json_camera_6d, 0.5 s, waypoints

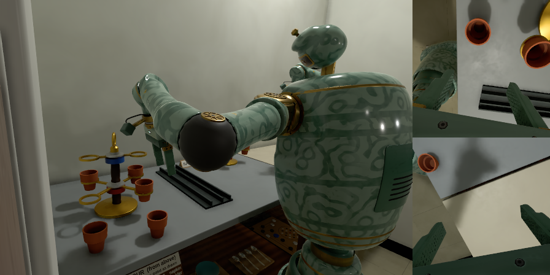R 463 -129 1199, -4 98 20, -49 -20 85, 110. L -116 80 646, 12 95 30, -52 -19 83, 78. Base. Camera 408, 4 -98 -20
{"right": {"position": [0.463, -0.129, 1.199], "rotation": [-0.868, 0.064, -0.492, -0.495, -0.199, 0.846], "gripper": 0.110}, "left": {"position": [-0.116, 0.080, 0.646], "rotation": [-0.845, 0.259, -0.469, -0.521, -0.194, 0.831], "gripper": 0.078}, "base": [0.000, 0.000, 0.000]}

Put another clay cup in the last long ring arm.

{"right": {"position": [0.462, -0.129, 1.200], "rotation": [-0.868, 0.065, -0.492, -0.495, -0.199, 0.846], "gripper": 0.110}, "left": {"position": [-0.142, 0.185, 0.634], "rotation": [-0.872, 0.365, -0.326, -0.415, -0.198, 0.888], "gripper": 0.078}, "base": [0.000, 0.000, 0.000]}
